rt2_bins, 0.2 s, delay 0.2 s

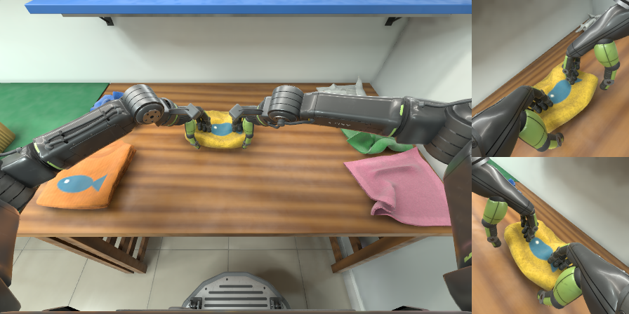R 533 -14 41, -3 21 -98, 94 34 5, 56, tips 15 11 124, 21 82 125, 4 82 125, -13 83 122, -28 84 109. L 533 103 40, -4 -21 -98, -94 34 -4, 55, tips 15 -12 124, 21 -82 125, 4 -82 125, -13 -82 121, -28 -84 109. Base. Head 0 52. Camera 98 0 488, 62 0 -78, 0 -100 0

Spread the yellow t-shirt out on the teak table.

0 127 127 128 128 128 128 107 128 128 128 128 128 128 128 128 128 128 128 128 128 128 128 126 129 128 128 128 128 107 128 128 128 128 128 128 128 128 128 128 128 128 128 128 128 128 128 128 128 128
